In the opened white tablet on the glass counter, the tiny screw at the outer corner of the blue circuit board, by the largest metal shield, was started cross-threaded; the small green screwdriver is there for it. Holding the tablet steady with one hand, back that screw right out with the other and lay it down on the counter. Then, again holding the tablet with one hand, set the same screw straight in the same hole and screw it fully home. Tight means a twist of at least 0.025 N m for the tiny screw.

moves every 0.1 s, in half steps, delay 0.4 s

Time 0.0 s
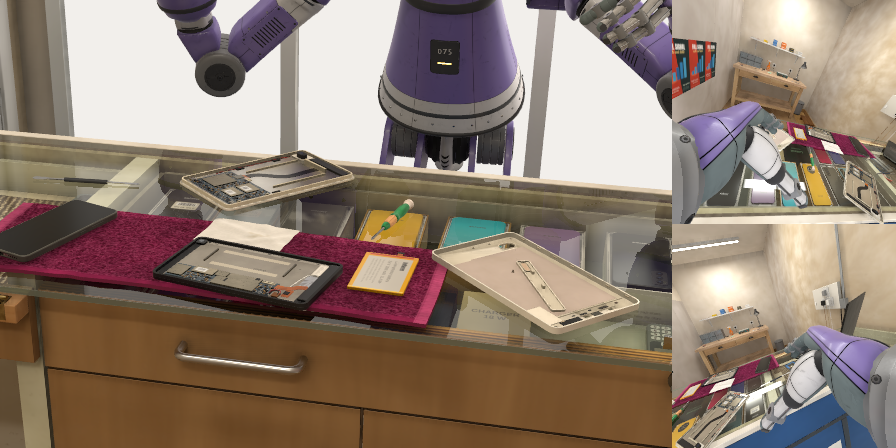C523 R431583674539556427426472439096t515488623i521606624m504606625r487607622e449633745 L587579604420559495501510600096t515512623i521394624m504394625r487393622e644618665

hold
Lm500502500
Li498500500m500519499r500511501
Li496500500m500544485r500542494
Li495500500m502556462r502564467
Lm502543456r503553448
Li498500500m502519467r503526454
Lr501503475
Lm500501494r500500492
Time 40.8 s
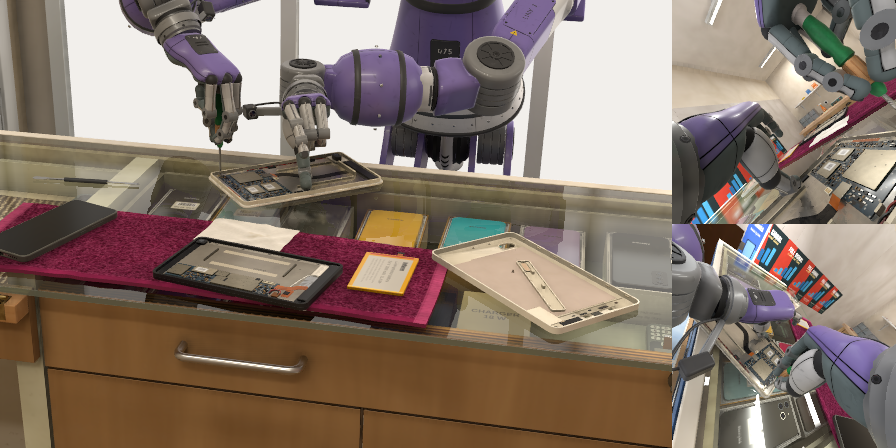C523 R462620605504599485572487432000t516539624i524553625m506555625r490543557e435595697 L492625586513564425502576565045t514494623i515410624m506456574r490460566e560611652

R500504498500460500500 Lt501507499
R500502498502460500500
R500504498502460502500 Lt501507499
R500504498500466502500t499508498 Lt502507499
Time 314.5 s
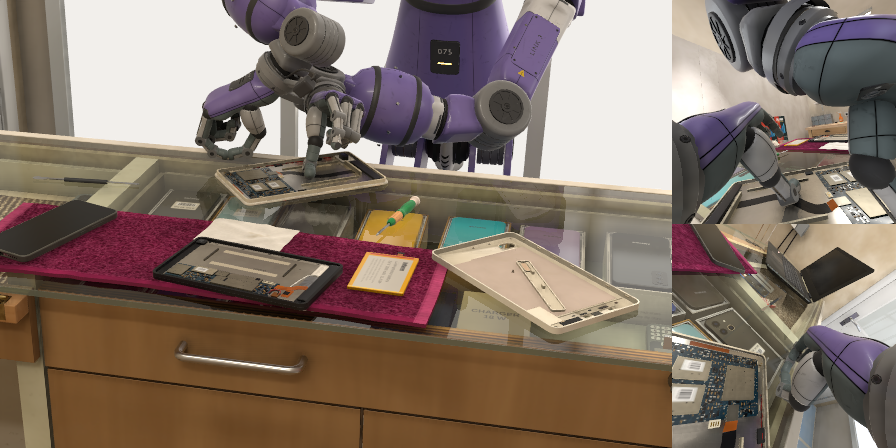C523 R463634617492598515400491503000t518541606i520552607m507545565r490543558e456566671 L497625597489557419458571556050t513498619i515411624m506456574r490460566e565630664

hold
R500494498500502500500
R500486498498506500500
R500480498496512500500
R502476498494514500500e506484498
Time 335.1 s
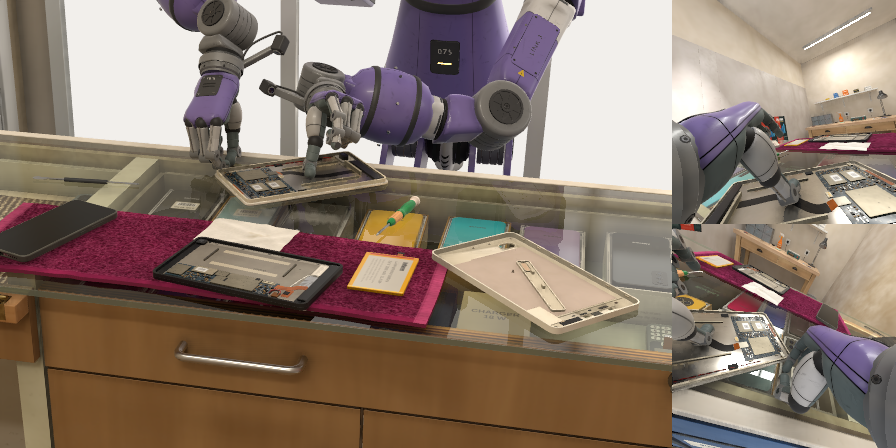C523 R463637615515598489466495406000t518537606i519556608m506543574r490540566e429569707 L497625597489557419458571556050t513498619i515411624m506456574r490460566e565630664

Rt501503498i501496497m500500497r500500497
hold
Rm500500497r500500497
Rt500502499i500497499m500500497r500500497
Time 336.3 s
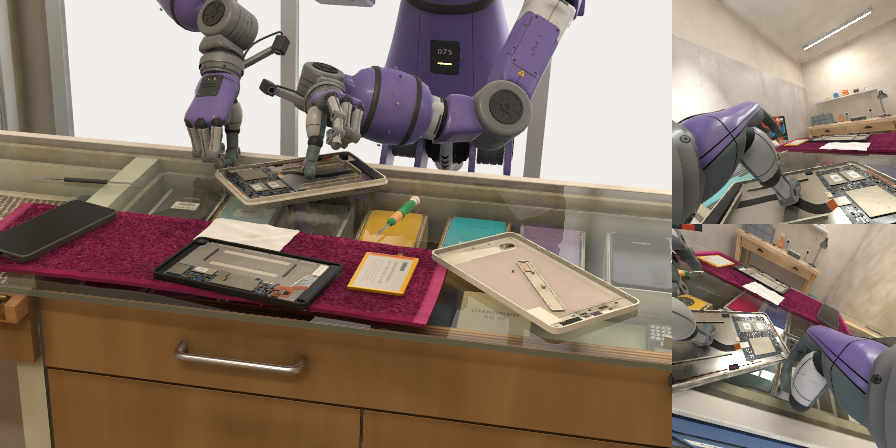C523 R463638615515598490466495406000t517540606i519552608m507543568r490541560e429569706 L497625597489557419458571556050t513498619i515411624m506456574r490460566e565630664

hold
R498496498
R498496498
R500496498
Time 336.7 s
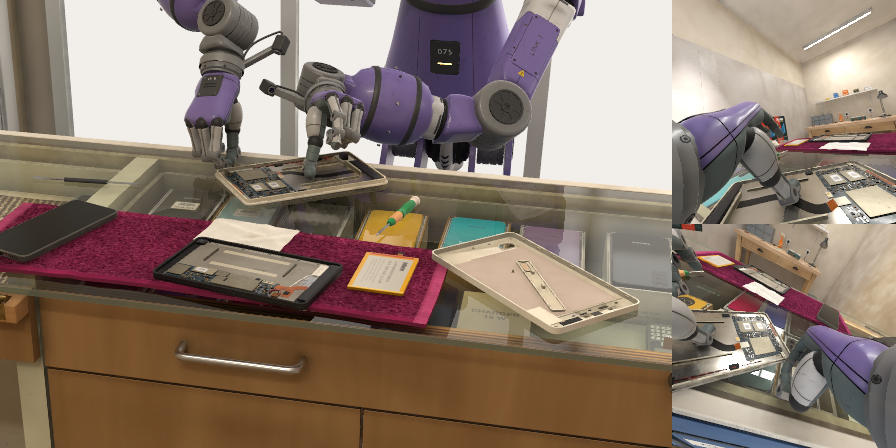C523 R464638615515598490466495406000t517540606i519552608m507543568r490541560e429569706 L497625597489557419458571556050t513498619i515411624m506456574r490460566e565630664

R500496500
hold
hold
hold
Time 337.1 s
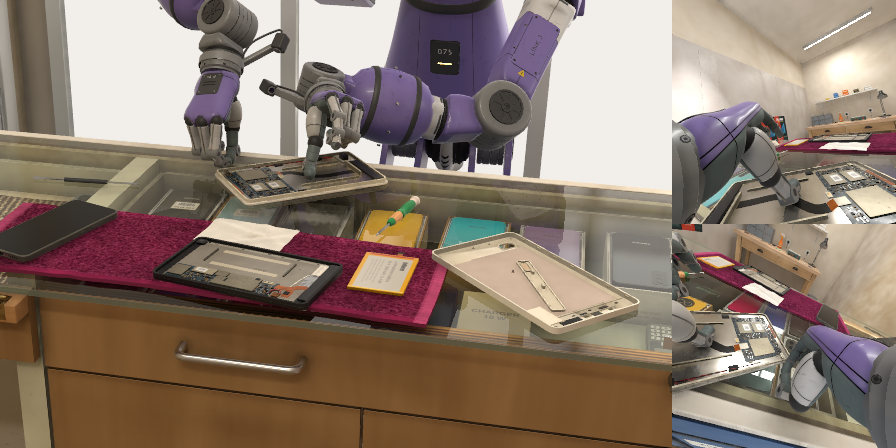C523 R463637615515598490466495406000t517540606i519552608m507543568r490541560e429569707 L497625597489557419458571556050t513498619i515411624m506456574r490460566e565630664

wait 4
R500500498500486502500
R500500498500472502500
R498500498502466502500
R498500500500466502500
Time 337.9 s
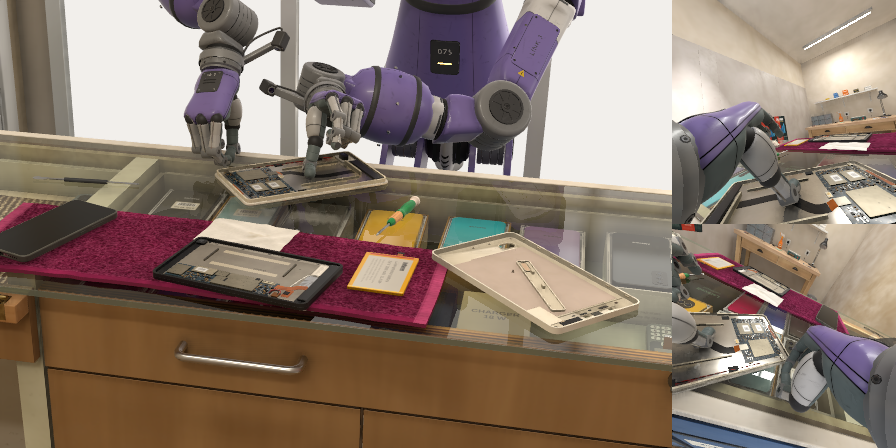C523 R463636615515598490466495406000t517540606i519552608m507543568r490541560e429569707 L497625597489557419458571556050t513498619i515411624m506456574r490460566e565630664

R500500498500466504500
R500500498500466504500
R500500498500466502500e496512500
R500500500498466502500
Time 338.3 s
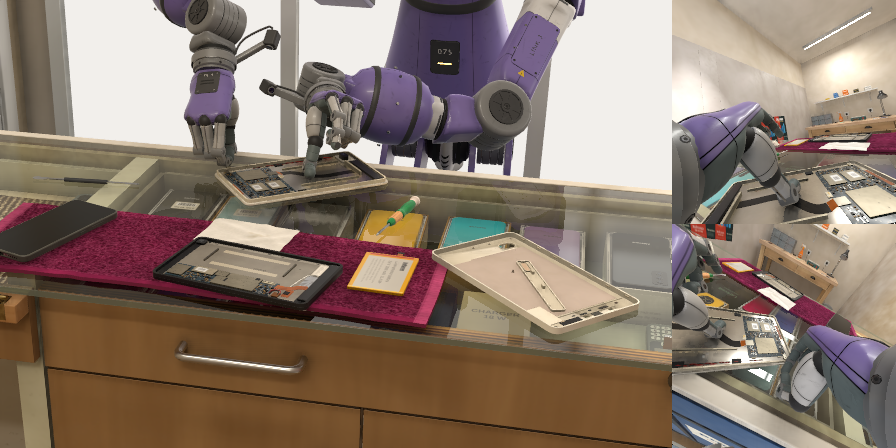C523 R463636615515599493485496401000t517540606i519552608m507543568r490541560e429568708 L497625597489557419458571556050t513498619i515411624m506456574r490460566e565630664

R498500500498466504500
R500498498498464504500
R500500498500464502500
R500502498500466502500
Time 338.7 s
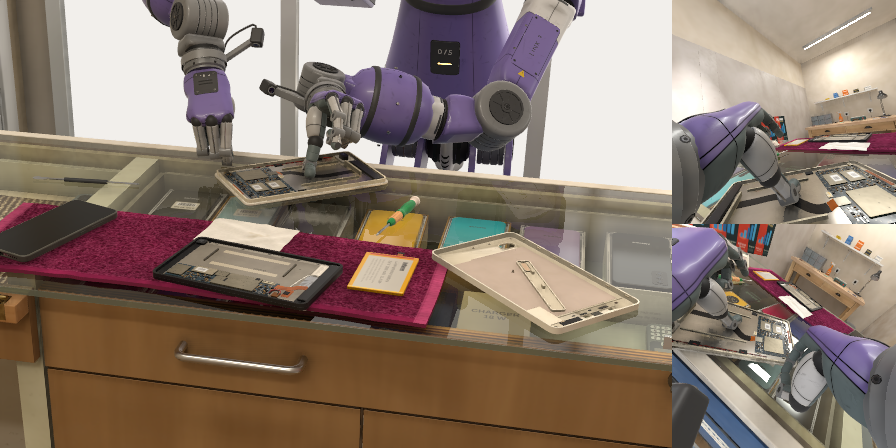C523 R464636615514599497509495401000t517540606i519552608m507543568r490541560e429569708 L498625597489557419458571556050t513498619i515411624m506456574r490460566e565630664

R500500498498466504500
R500500498498466504500t501503499
R500500500498466502500m500501499r500501499
R500500500498464502500t501503498
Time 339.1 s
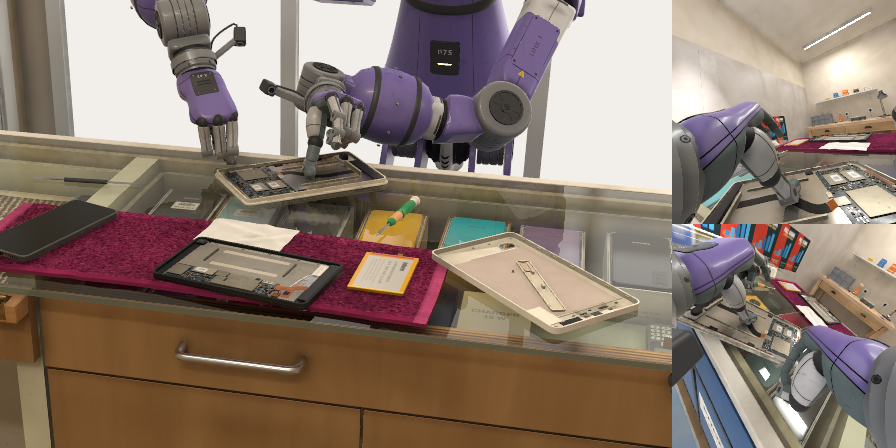C523 R464636615513599499534495406000t517540606i519552608m507543568r490541560e429572707 L497625597489557419458571556050t513498619i515411624m506456574r490460566e565631664

R500500500498464502500
R500500498498466502500m500500499
R500502498498466502500t501503498i501497498r500500499e510506480
R500502500498466502500m500500498
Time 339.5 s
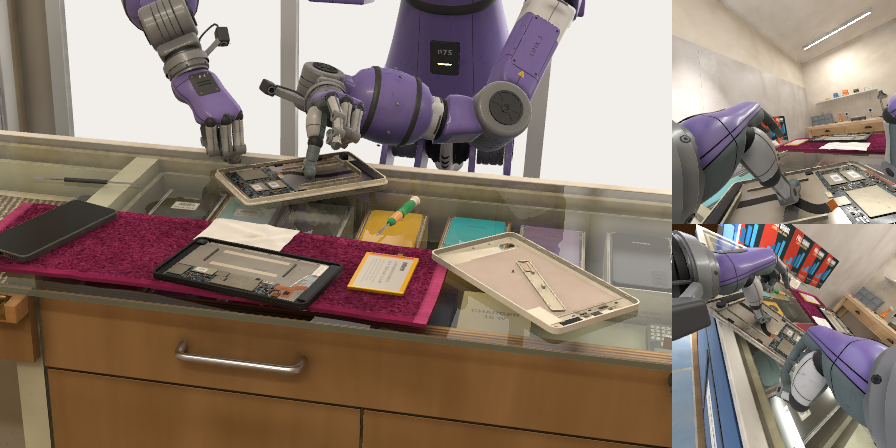C523 R464636615511599500556494417000t517540606i519552608m507544568r490542560e430575705 L497625597489557419458571556050t513498619i515411624m506456574r490460566e565631664

R500500500498466502500t501504498
R500500500498466502500r500500499
R502500498498466500500m500500499
R500502498500466500500
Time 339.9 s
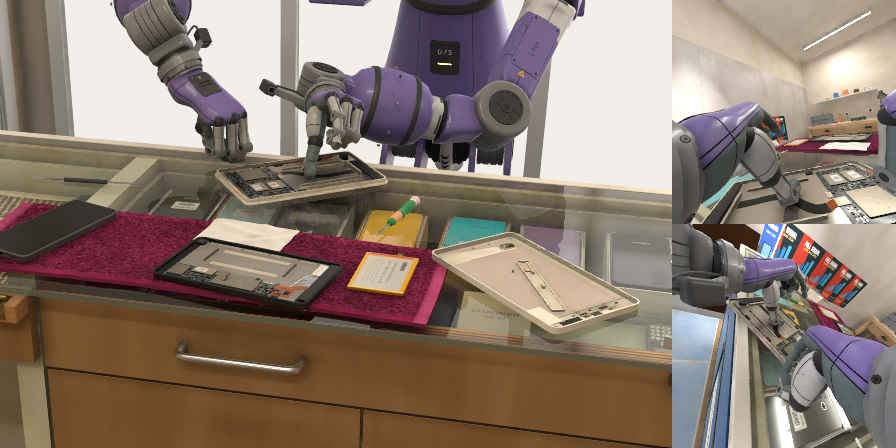C523 R464635615509600501575494435000t518540606i519552608m507544567r490542559e431577701 L497625597489557419458571556050t513498619i515411624m506456574r490460566e565630664

R500500498502466500500e521500462
R500500498502466500500
R502500498500466500500
R500502500500466502500
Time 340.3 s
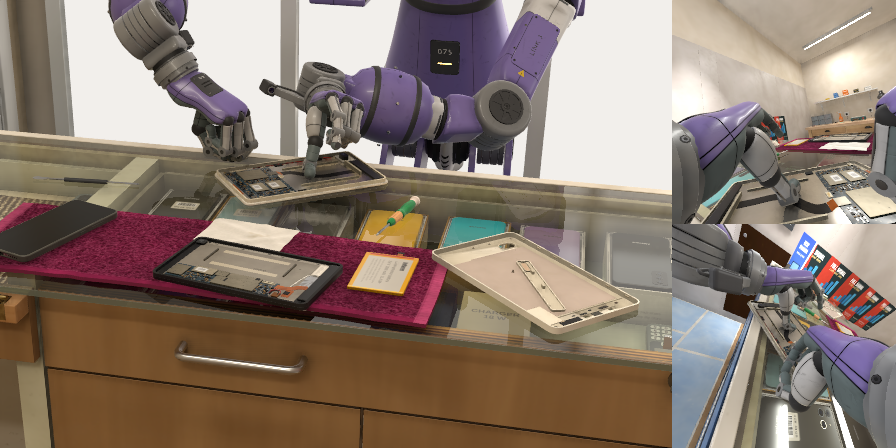C523 R464635615508600501589493455000t518540606i520552608m507544565r490542558e434579695 L497625597489557419458571556050t513498619i515411624m506456574r490460566e565630664

R500502500500466502500
R500500498500466500500
R502500498500464500500
R500502500502468502500
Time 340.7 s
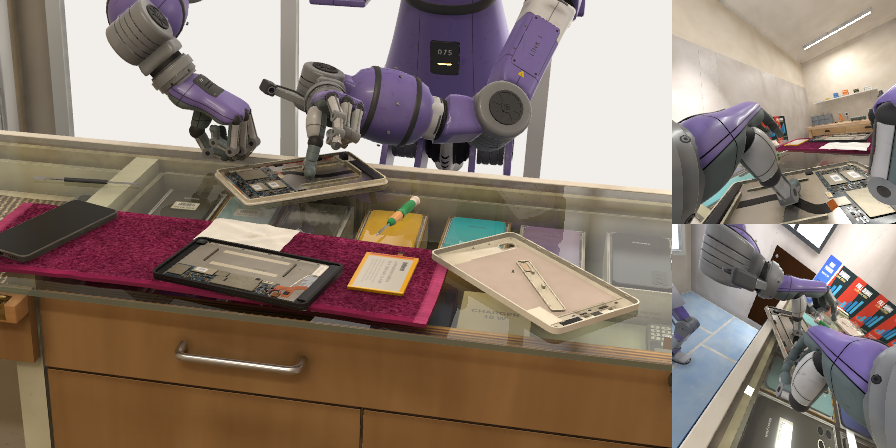C523 R464635615508600504597493479000t518540606i520552608m507544565r490542558e438579688 L497625597489557419458571556050t513498619i515411624m506456574r490460566e565630664

R500504500502480502500
R500508500
R498508500
R498508500
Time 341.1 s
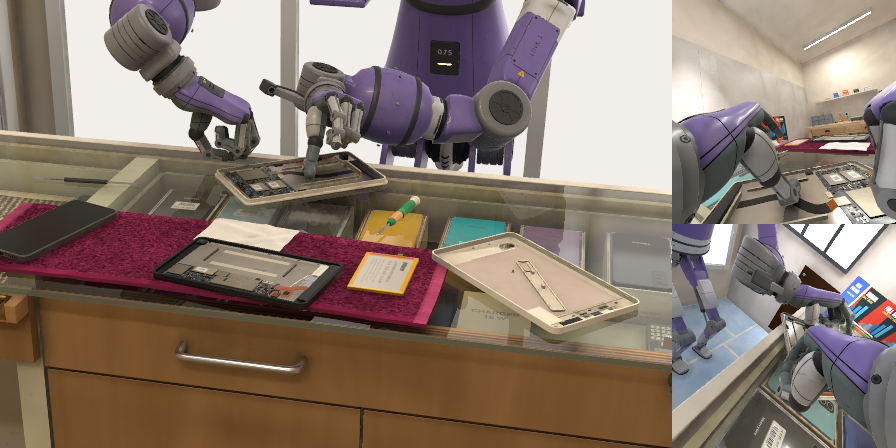C523 R464635615506600505600493504000t518540606i520552608m507544565r490542558e444581680 L497625597489557419458571556050t513498619i515411624m506456574r490460566e565630664

hold
R500502498
hold
hold
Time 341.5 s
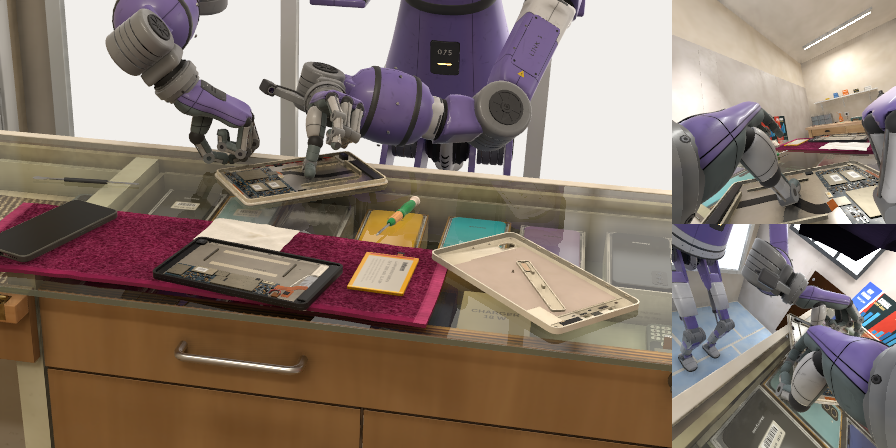C523 R464636615505600506599494510000t518540606i520552608m507544565r490542558e447581677 L497625597489557419458571556050t513498619i515411624m506456574r490460566e565630664

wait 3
R500498500
R500496498
R502494496
R504494492
R504496488
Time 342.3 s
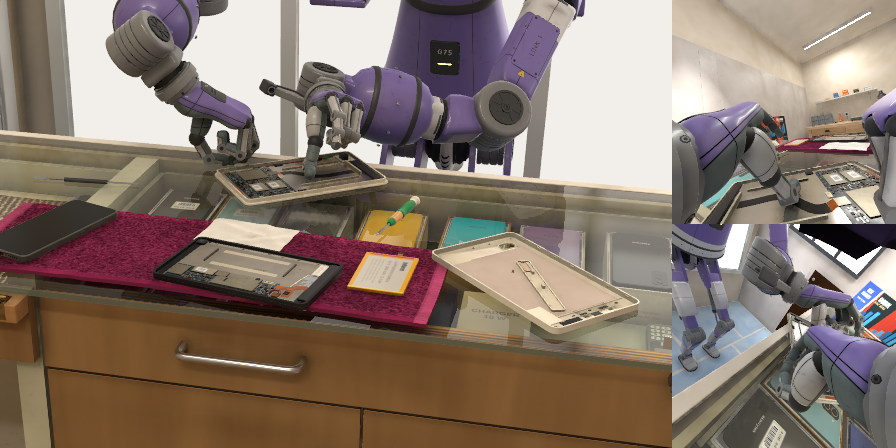C523 R464637615505600506599494510000t518540606i520552608m507544565r490542558e448582677 L497625597489557419458571556050t513498619i515411624m506456574r490460566e565630664

R504500488
R504502492
hold
R500500498
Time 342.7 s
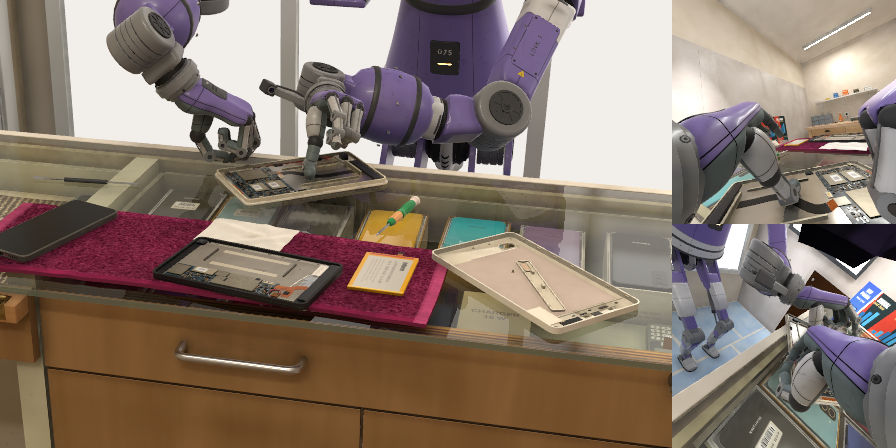C523 R465635614505600506599494510000t518540606i520552608m507544565r490542558e448581676 L497625597489557419458571556050t513498619i515411624m506456574r490460566e565630664

Re502492500
hold
hold
hold
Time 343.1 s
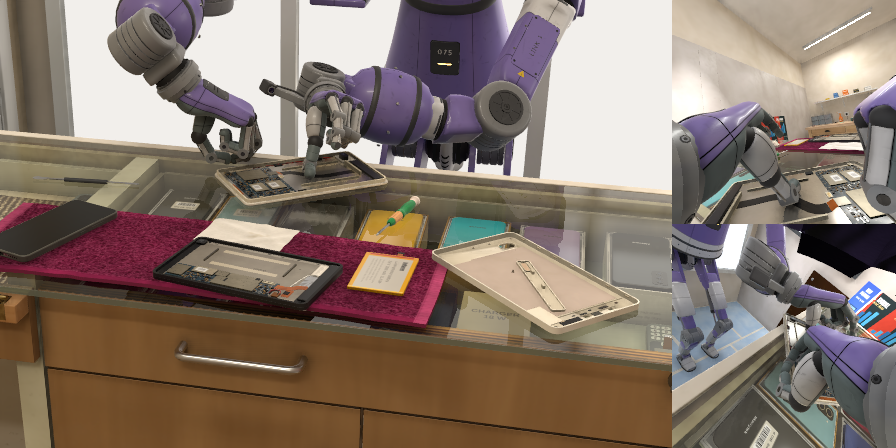C523 R465635613505600506599494510000t518540606i520552608m507544565r490542558e450581675 L497625597489557419458571556050t513498619i515411624m506456574r490460566e565630664

hold
R498500500500514500500
R498500500500530500500
R498498502500536498500
R500498502500536498500
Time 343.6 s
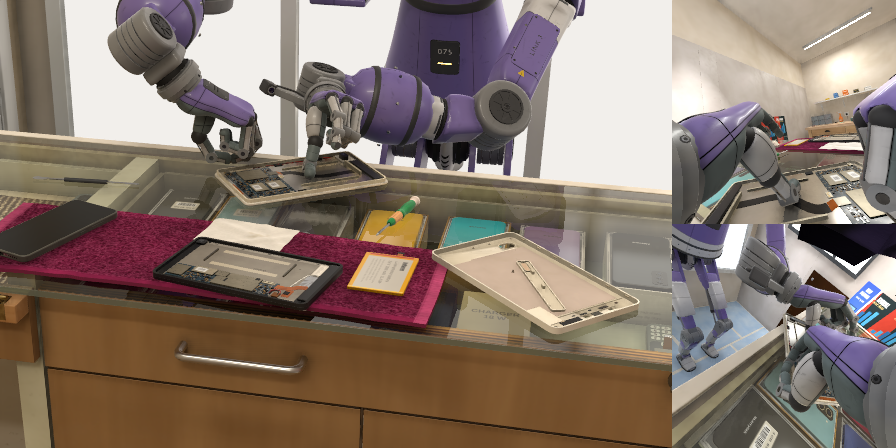C523 R465635613505600506599494510000t518540606i520552608m507544565r490542558e450580675 L497625597489557419458571556050t513498619i515411624m506456574r490460566e565630664

R500500502500536500500
R498500500498538500500
R498500500498536498500e471490542
R498500502500536498500
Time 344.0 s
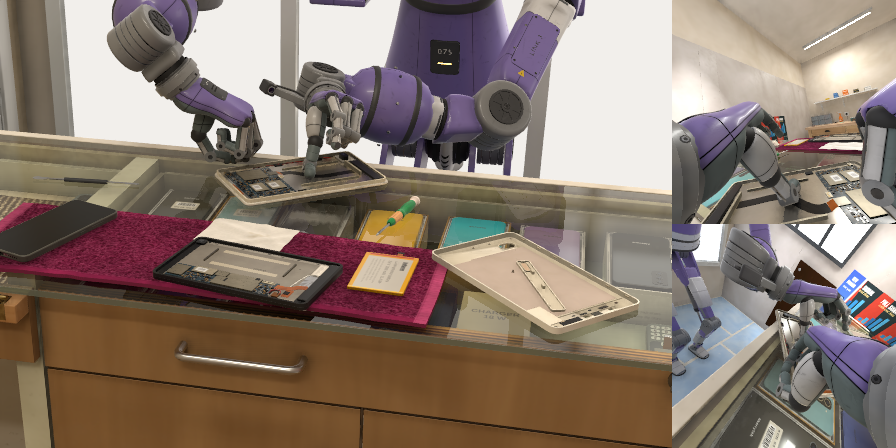C523 R465635613506600505600494493000t518540606i520552608m507544565r490542558e445580680 L497625597489557419458571556050t513498619i515411624m506456574r490460566e565630664

R500500502500536500500
R500500500500536500500
R498500500500536500500
R498502500500534498500
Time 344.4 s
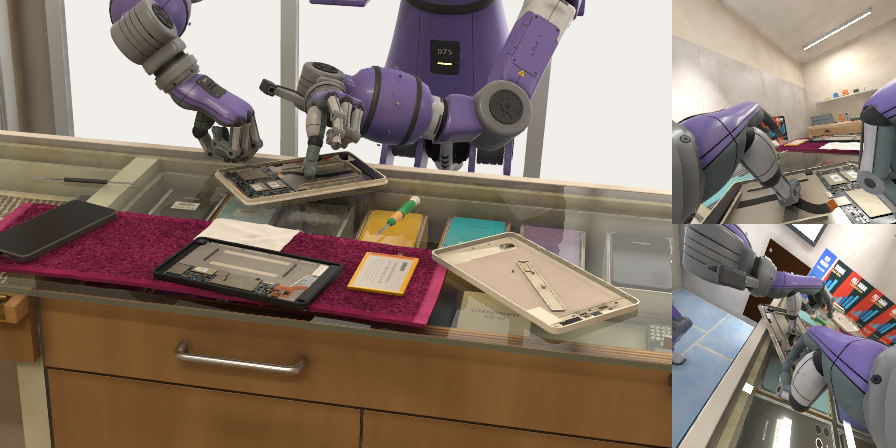C523 R465635613507600503594494467000t518540606i520552608m507544565r490542558e438579689 L497625597489557419458571556050t513498619i515411624m506456574r490460566e565630664

R498500500498522498500
R500500498
R500500498
hold
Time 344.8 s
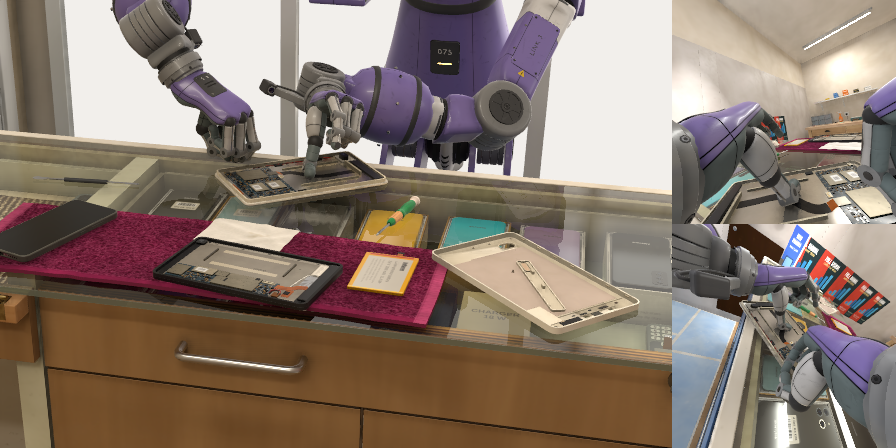C523 R465635614508600501583494444000t518540606i520552608m507544565r490542558e434577696 L497625597489557419458571556050t513498619i515411624m506456574r490460566e565630664

hold
hold
hold
R502494500506500498500
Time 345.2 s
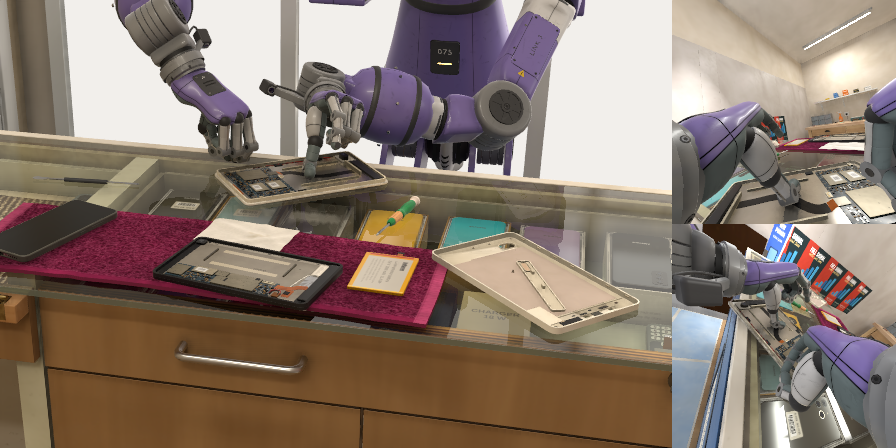C523 R465635614509600500577493436000t518540606i520552608m507544565r490542558e432577699 L497625597489557419458571556050t513498619i515411624m506456574r490460566e565630664

R502488502512500494500
R504484502514500492500
R504486504514500492500
R504484504514500492500e508492486
R504486502514500492500e510490482
R504486502514500490500
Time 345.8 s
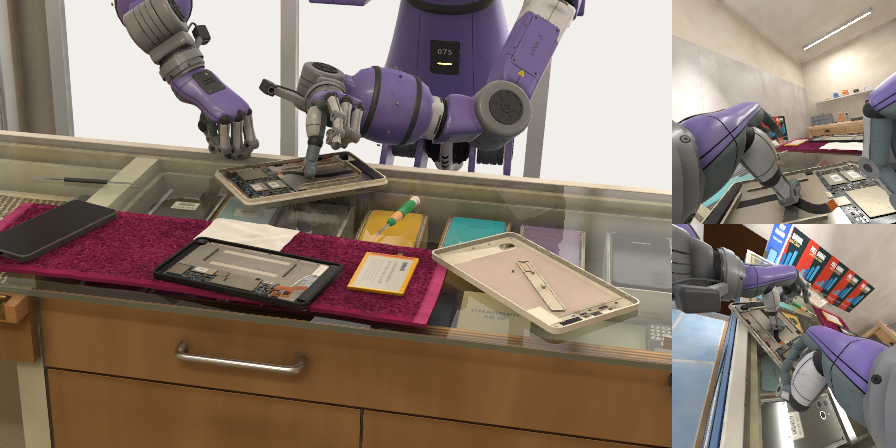C523 R465634614510599504577494436000t518540606i520552608m507544565r490542558e433577697 L497625597489557419458571556050t513498619i515411624m506456574r490460566e565630664

R504486504514500490500
R504484504514500492500
R504484504514500492500
R504484504514500492500
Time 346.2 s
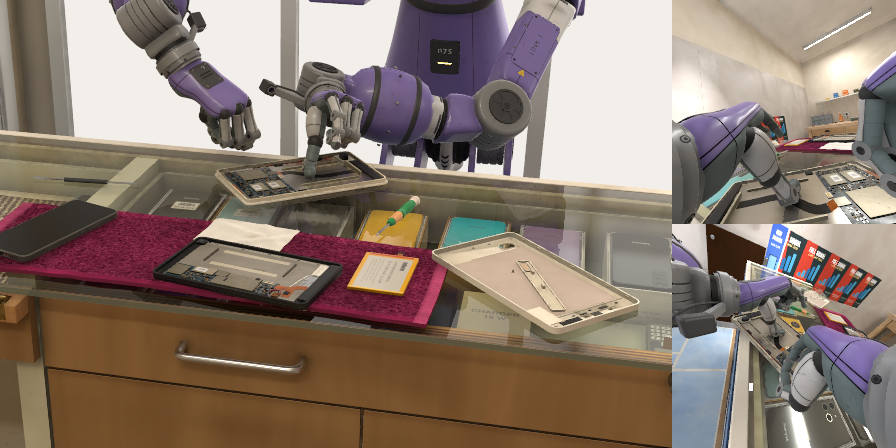C523 R467630615516598513577496436000t518540606i520552608m507544565r490542558e434575694 L497625597489557419458571556050t513498619i515411624m506456574r490460566e565630664

R504486504514500492500
hold
hold
hold
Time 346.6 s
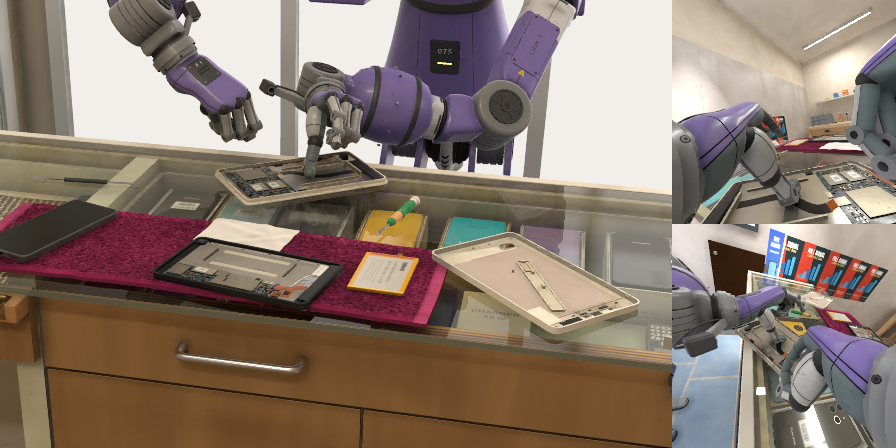C523 R468627617523595523576497435000t518540606i520552608m507544565r490542558e436575692 L497625597489557419458571556050t513498619i515411624m506456574r490460566e565630664

hold
hold
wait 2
R498508498496490502500
R494516496492482504500
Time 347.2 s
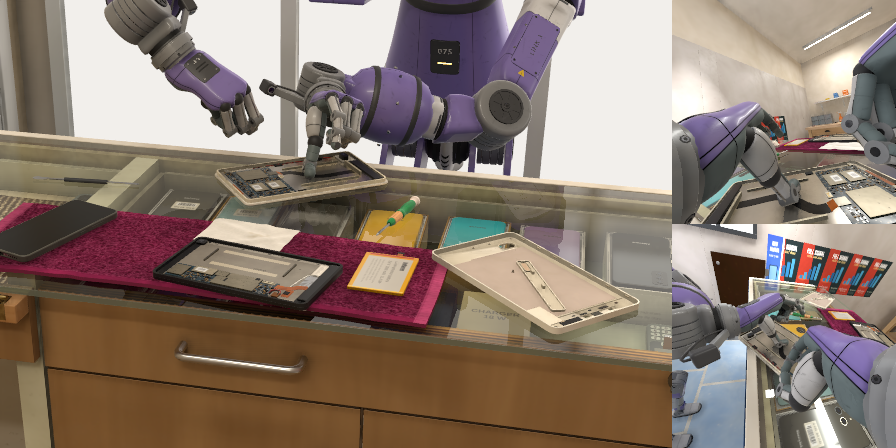C523 R468625618526592529576499435000t518540606i520552608m507544565r490542558e437575690 L497625597489557419458571556050t513498619i515411624m506456574r490460566e565630664

R494520496490478504500
R492520498490478504500
R494518498490476506500
R494518496490476506500
R494518496490476504500
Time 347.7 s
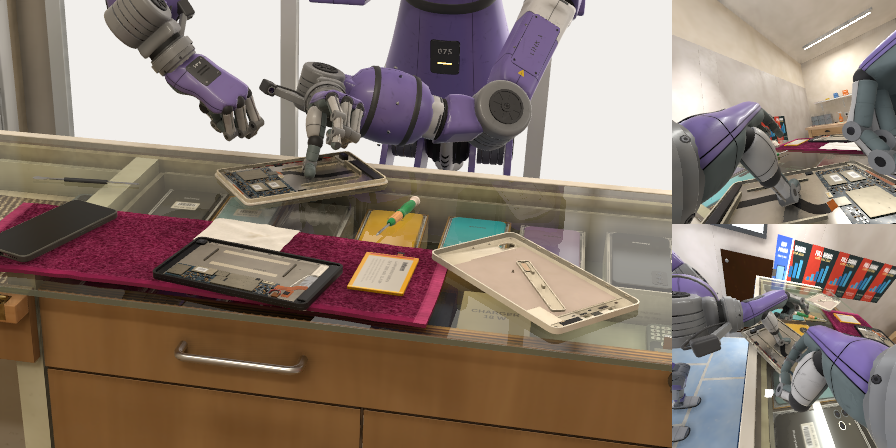C523 R468627617522594527581498442000t518540606i520552608m507544565r490542558e438576688 L497625597489557419458571556050t513498619i515411624m506456574r490460566e565630664

R496516498488478504500e508500486
R494514498488478504500
R496514498488478502500
R496514498488476502500
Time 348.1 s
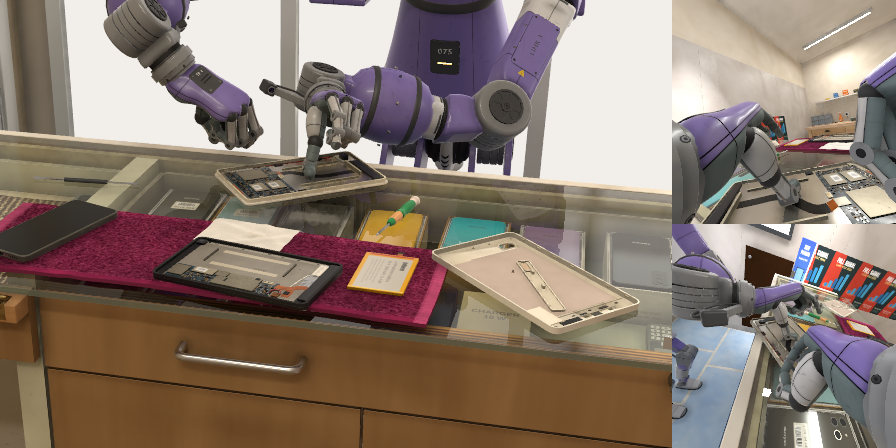C523 R466631616514596523590497457000t518540606i520552608m507544565r490542558e440578685 L497625597489557419458571556050t513498619i515411624m506456574r490460566e565630664

R496512498488476502500
R496510498490478500500
R496510498492478500500
R498508498494476500500
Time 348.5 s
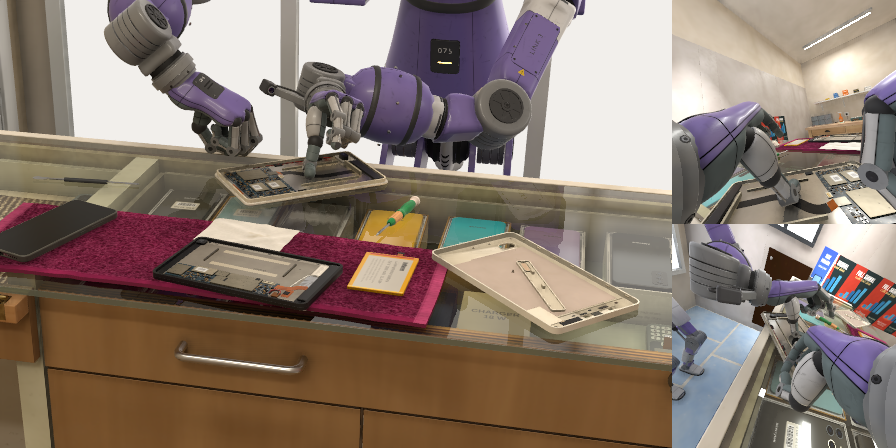C523 R465634616509598516596496472000t518540606i520552608m507544565r490542558e442578683 L497625597489557419458571556050t513498619i515411624m506456574r490460566e565630664

R498506500498476500500
R500504500500478500500
R500504498500480500500
R500504498500486502500
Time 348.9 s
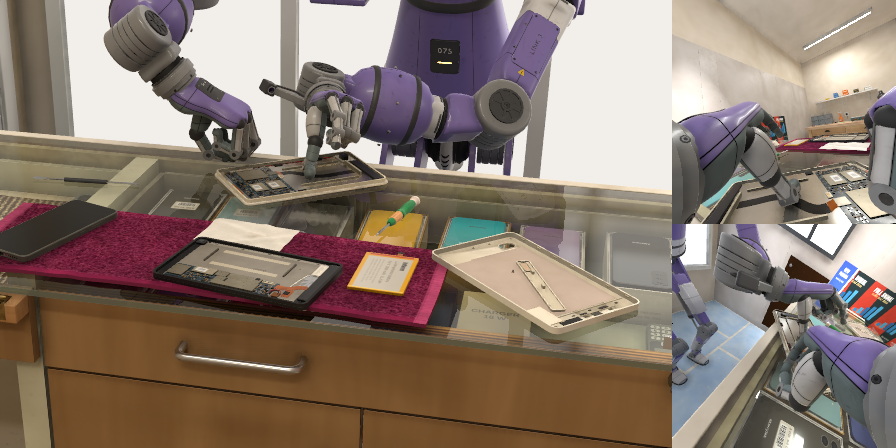C523 R464636616507599510599495489000t518540606i520552608m507544565r490542558e444580681 L497625597489557419458571556050t513498619i515411624m506456574r490460566e565630664

R500504500
R498504500
hold
R500504498
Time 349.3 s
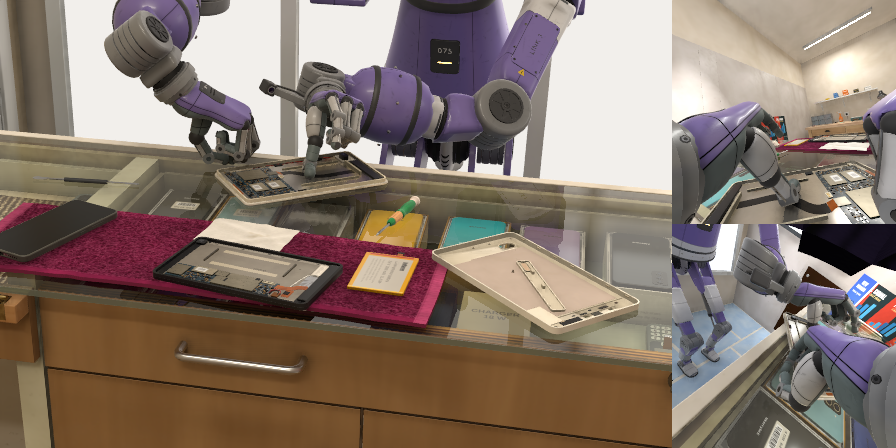C523 R464637615505599511600494505000t518540606i520552608m507544565r490542558e448581676 L497625597489557419458571556050t513498619i515411624m506456574r490460566e565630664

hold
hold
hold
hold
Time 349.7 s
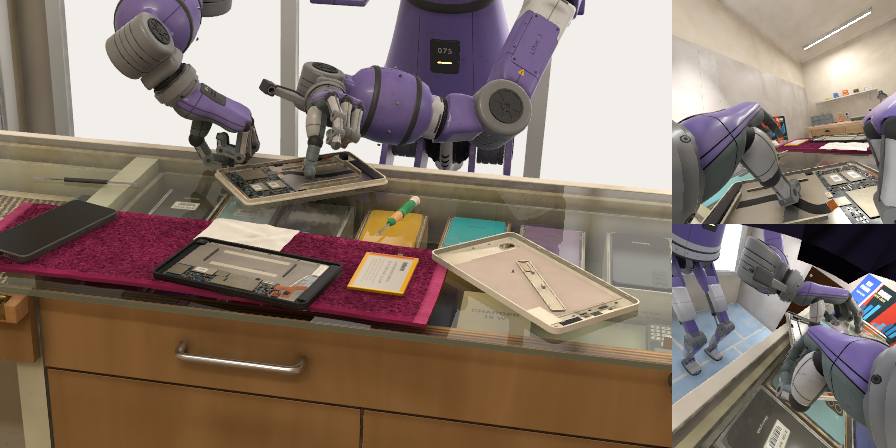C523 R464637616504599511600495506000t518540606i520552608m507544565r490542558e449582676 L497625597489557419458571556050t513498619i515411624m506456574r490460566e565630664

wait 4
R498502500
hold
hold
R500502498
hold
hold
hold
Rt501502499i500498499
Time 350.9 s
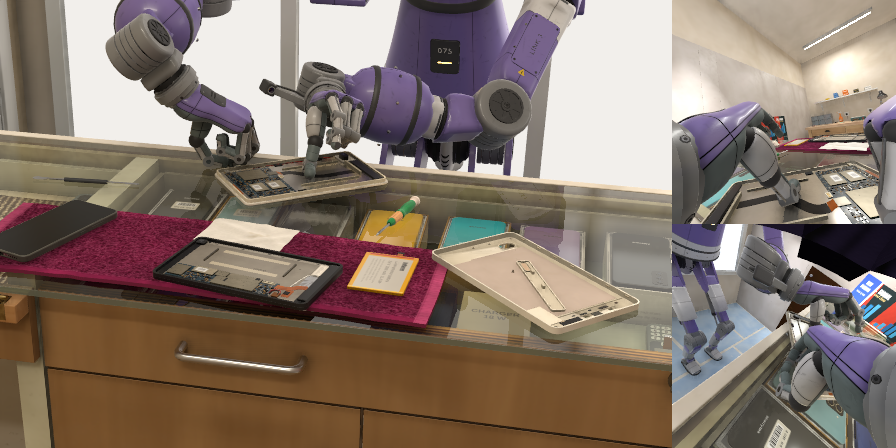C523 R464638616504599511600495506000t518540606i520552608m507544565r490542558e449582676 L497625597489557419458571556050t513498619i515411624m506456574r490460566e565630664

Rt500501500i500499500
Rt500499500i500501500
Rt500498500i500502500
R500502500
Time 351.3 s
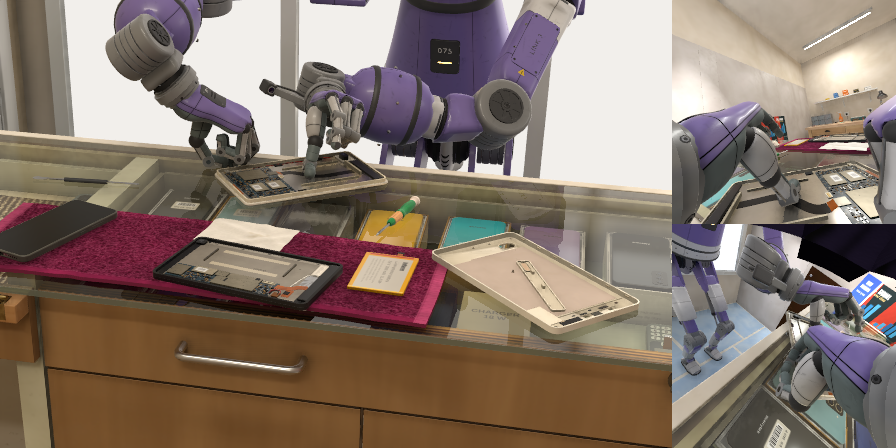C523 R464638615504599511600495506000t518540606i520552608m507544565r490542558e449582675 L497625597489557419458571556050t513498619i515411624m506456574r490460566e565630664

Ri500502500
Rt500499500
Rt500499500
hold
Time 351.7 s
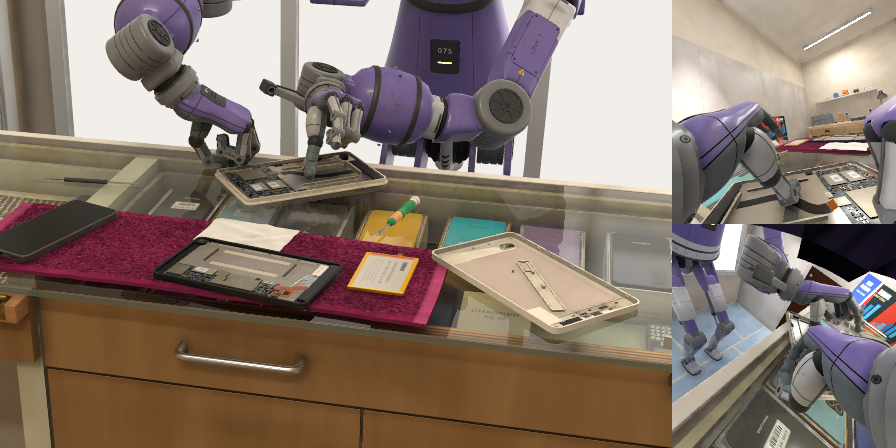C523 R464638615504599511600495506000t518539606i519553608m507544565r490542558e449582675 L497625597489557419458571556050t513498619i515411624m506456574r490460566e565630664

Rt500499500
hold
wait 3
R500500498t501499501
R500496498
